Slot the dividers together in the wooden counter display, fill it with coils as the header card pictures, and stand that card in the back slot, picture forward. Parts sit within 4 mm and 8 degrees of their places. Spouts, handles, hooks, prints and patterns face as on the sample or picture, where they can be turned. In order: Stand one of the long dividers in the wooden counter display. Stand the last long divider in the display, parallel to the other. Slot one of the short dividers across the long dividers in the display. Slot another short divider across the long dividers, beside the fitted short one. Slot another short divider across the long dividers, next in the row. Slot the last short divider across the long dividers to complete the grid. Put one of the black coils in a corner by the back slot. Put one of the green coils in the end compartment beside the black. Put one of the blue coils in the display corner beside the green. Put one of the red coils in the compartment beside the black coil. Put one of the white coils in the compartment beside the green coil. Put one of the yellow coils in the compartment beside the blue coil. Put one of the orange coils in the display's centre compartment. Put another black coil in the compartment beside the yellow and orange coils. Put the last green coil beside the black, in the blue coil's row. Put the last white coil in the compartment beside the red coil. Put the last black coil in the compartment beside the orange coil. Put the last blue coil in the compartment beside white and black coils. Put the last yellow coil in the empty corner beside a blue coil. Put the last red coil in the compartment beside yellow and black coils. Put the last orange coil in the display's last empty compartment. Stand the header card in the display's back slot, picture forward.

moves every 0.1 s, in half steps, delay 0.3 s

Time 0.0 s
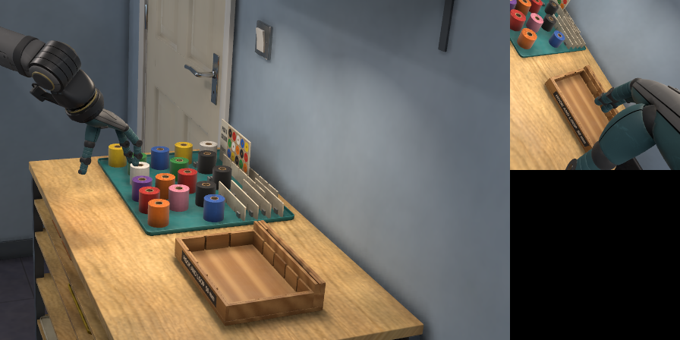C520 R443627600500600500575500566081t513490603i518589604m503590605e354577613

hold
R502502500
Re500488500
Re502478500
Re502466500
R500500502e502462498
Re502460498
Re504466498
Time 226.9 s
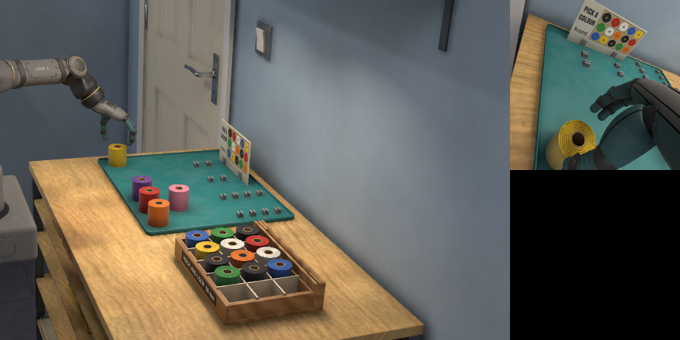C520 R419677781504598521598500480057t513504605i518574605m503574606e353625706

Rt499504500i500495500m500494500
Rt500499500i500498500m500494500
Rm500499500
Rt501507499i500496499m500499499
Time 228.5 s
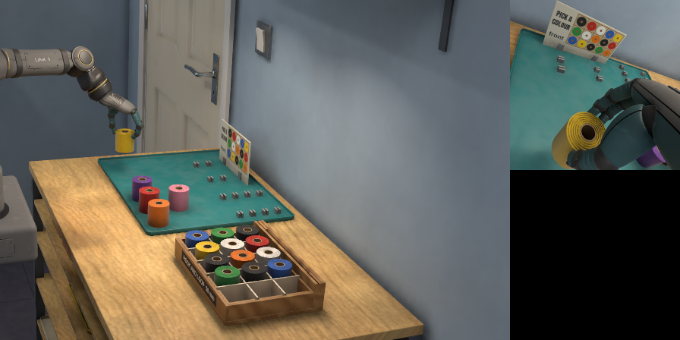C520 R429668766505598521597500477042t512511604i518565605m503564605e347616702

R577494378500508498500
R577494378500508498500
R577494378500510498500
R577492378500510500500e539460492
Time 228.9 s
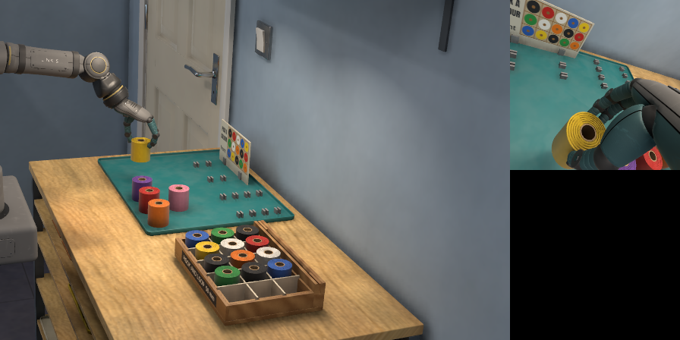C520 R442666745505598520596501473042t512511604i518565605m503564605e347609700

R577492378500508500500e546460493
R577492378500508500500
R577492378498508500500
R577492378498508500500
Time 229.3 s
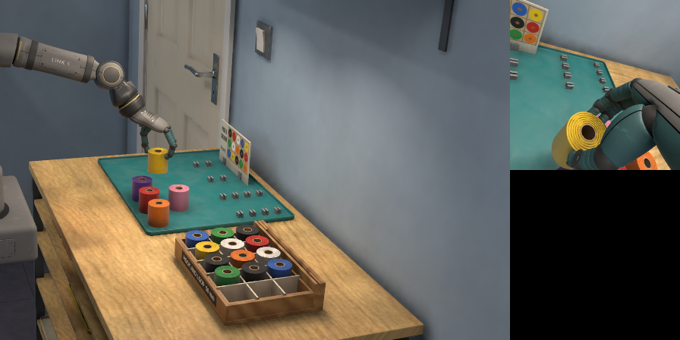C520 R454665725507598520595500468042t512511604i518565605m503564605e353602698

R577492378500508500500
R578492375500508500500
R577492378500508500500
R577492378500508500500
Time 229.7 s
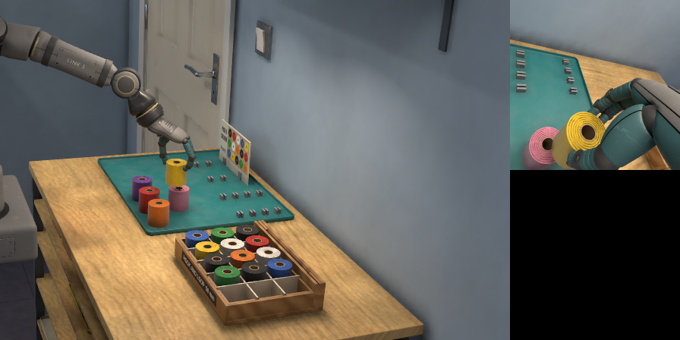C520 R466664707507598519593500464042t512511604i518565605m503564605e361596696

R577492378500508500500e583478463
R577492378500510498500e585486460
R577492378500510498500e584492458
R577492380500508500500e585494452
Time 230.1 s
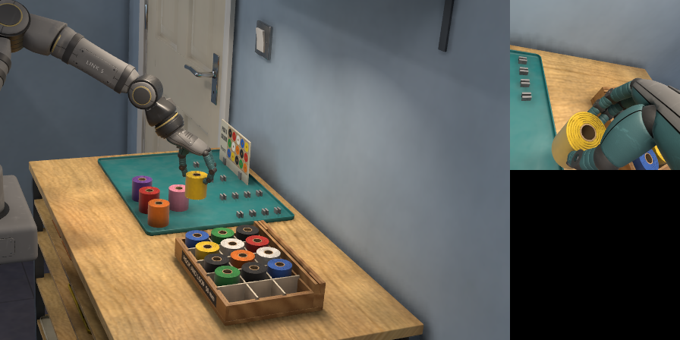C520 R480663684508598519591501459042t512511604i518565605m503564605e379587688

R577492378500508500500
R577492378500508500500
R575492378500508498500
R577492378500508498500
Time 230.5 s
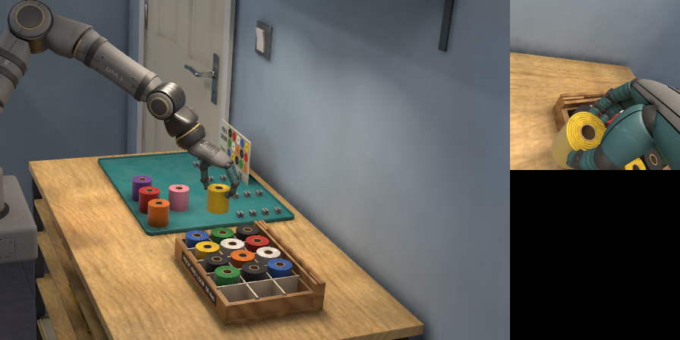C520 R491662667509598519589500455042t512511604i518565605m503564605e390587683

R575492378500508500500
R577492378500508500500e581542443
R575492378500508500500e579550437
R575494378500508498500e575556430
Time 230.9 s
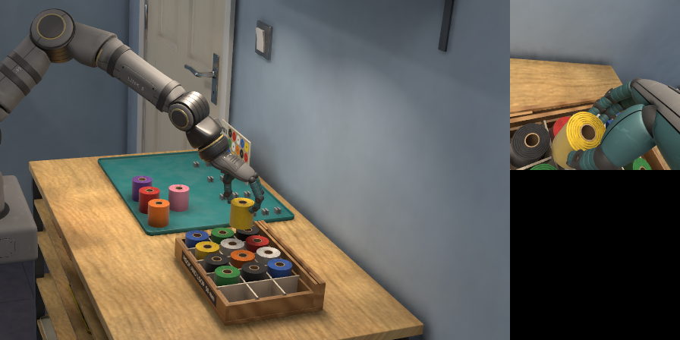C520 R504661646510598518587500451042t512511604i518565605m503564605e404588674

R575496380500508498500e572562418
R575502380500508498500e570572408
R564518400500508498500
R542540430
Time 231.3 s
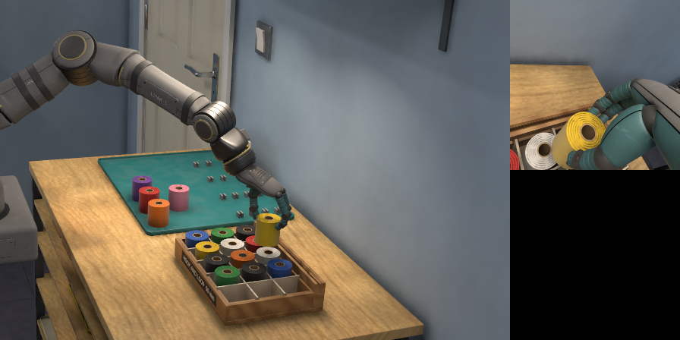C520 R517660626510598517585501447042t512511604i518565605m503564605e418596663

R522546464
hold
R503512497
hold
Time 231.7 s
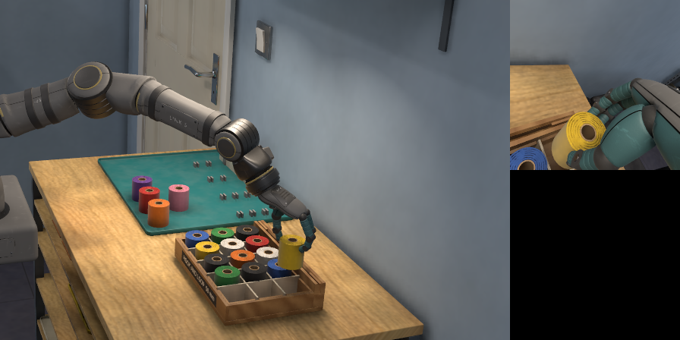C520 R527663610511598517583500444042t512511604i518565605m503564605e428608649

hold
hold
hold
hold
hold
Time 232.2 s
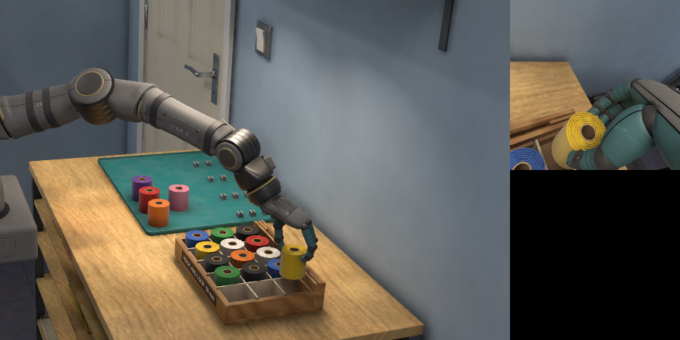C520 R528666609512598517583500444042t512511604i518565605m503564605e429610648

R498500500
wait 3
R502506501
R502516501
R502528501
R502536500502500500500
R500544500
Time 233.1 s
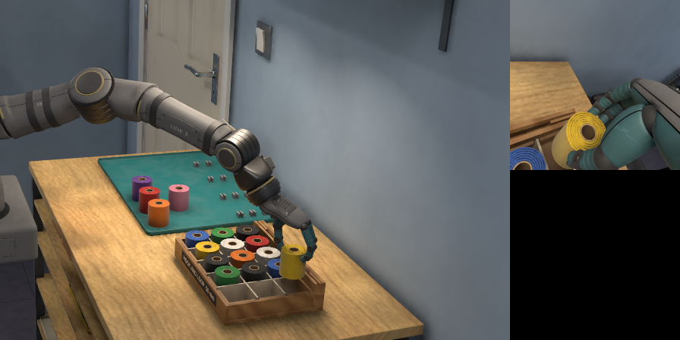C520 R528667609512598517583500444042t512511604i518565605m503564605e429611648

R500550500
R500552498
R500546500
R500532498
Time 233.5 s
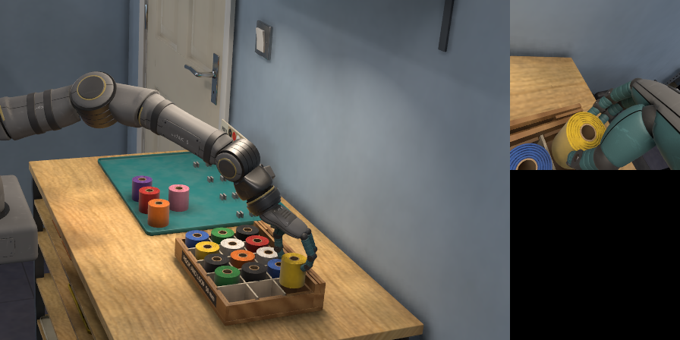C520 R528672609512598517583500444042t512511604i518565605m503564605e430612647

hold
R500504500
hold
hold
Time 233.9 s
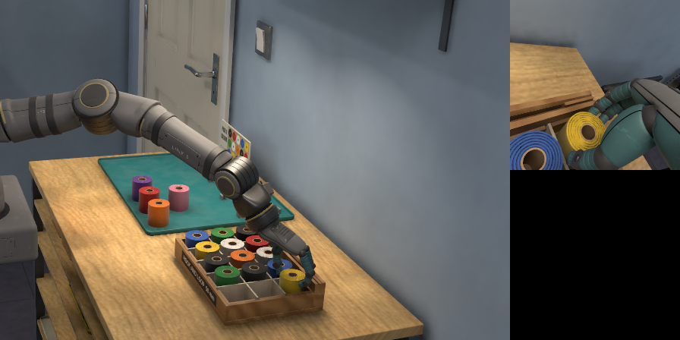C520 R528680609512598518583500444042t512511604i518565605m503564605e431616647

R500498500t500509499i500494499m501497499
R500496500t499500500i500499500m500499500
Rt500499500i500501500m500501500
Rt500499500i500502500m500502500
Rt500499500i500503500m500503500
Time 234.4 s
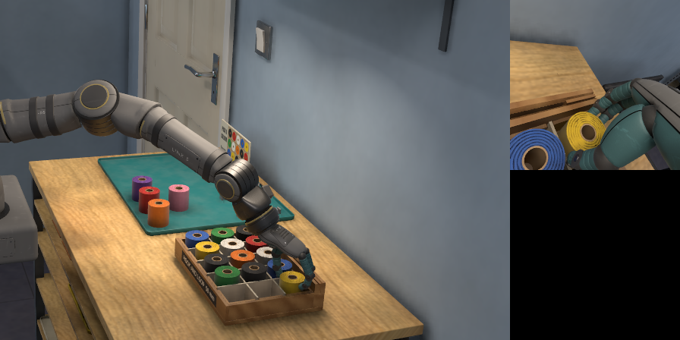C520 R528681609512598518583500444042t512510604i518565605m503565605e431616647

Rt500498500i500503500m500503500
Rt500497500i500503500m500503500
Rt501499500i500503500m500503500
R500486502
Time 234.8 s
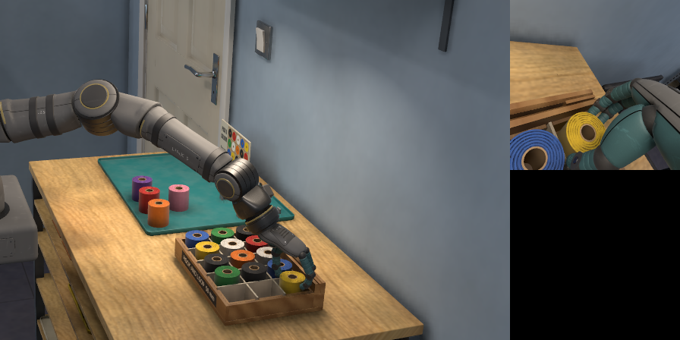C520 R528680609512598518583500444047t512508604i518568605m503567605e431616647

R499462502t501501500
R486444520498500500500t500498500i500504500m500504500
R464442546497500503500e471444559
R441456577e456432587
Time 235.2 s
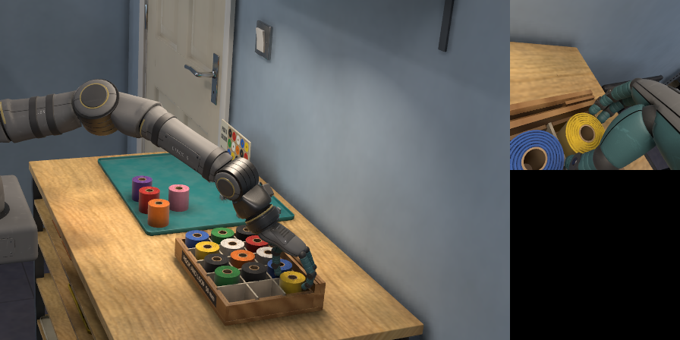C520 R528679609512598518583500444052t512506604i518571605m503570605e431616647

R425476595495498503500e444430597
R419492603495498503500
R415500606493498506500
R416502608
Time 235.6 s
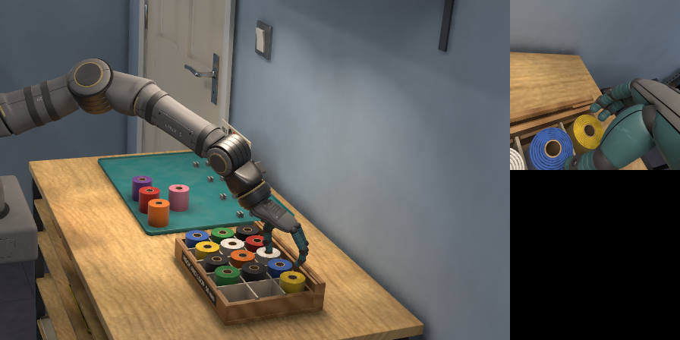C520 R520670620511598516583500444057t512505604i518575605m503574605e424604659

R414502608495498505500
R416504608495498505500
R416504608493498506500e413488582
R416504608e409500582
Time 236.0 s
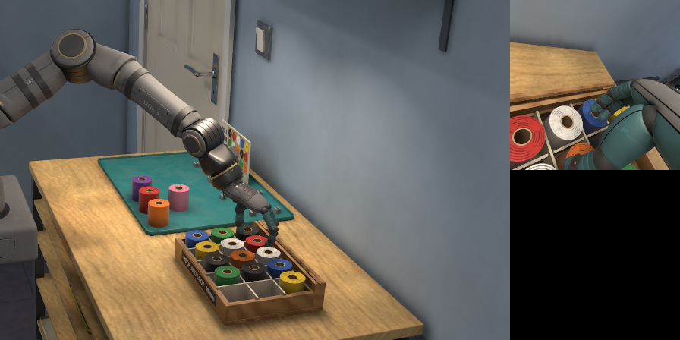C520 R506670637509599513583500445057t512505604i518575605m503574605e412595673

R416502608495500503500e404508580
R418502607495500505500
R418502607493498506500
R417502605
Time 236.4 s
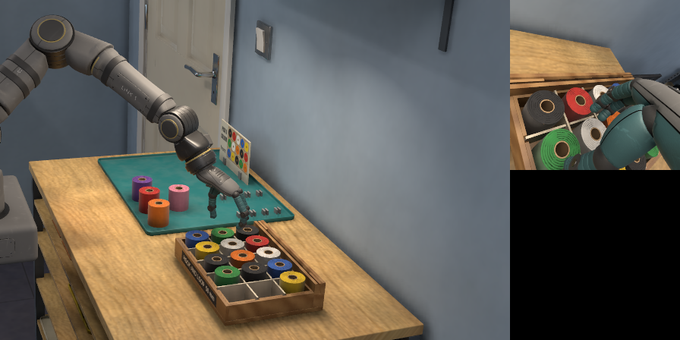C520 R493671653507599510584500446057t512505604i518575605m503574605e401593683

R417502605495498503500
R417502605495500503500
R417502605495498505500e398546536
R418502607495498505500e400546527
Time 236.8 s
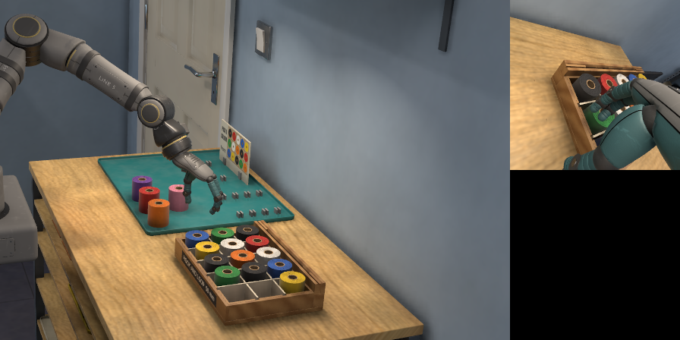C520 R477671674505600507584500446057t512505604i518575605m503574605e380597696

R418502607495498505500
R419502607495498503500
R419502605495500503500
R430510590495500503500
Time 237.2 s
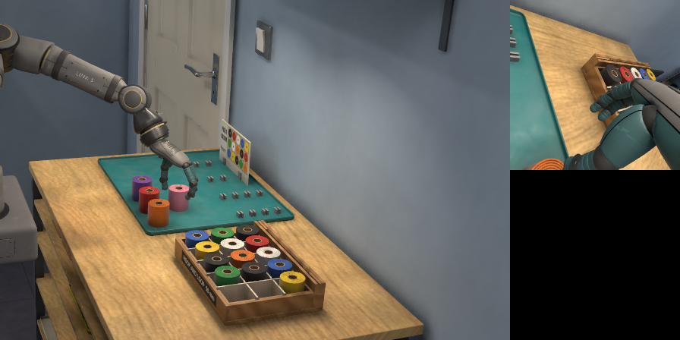C520 R465672689503600504585500447057t512505604i518575605m503574605e367603700

R447522567
R468528539
R486522518
R497510505500498502500
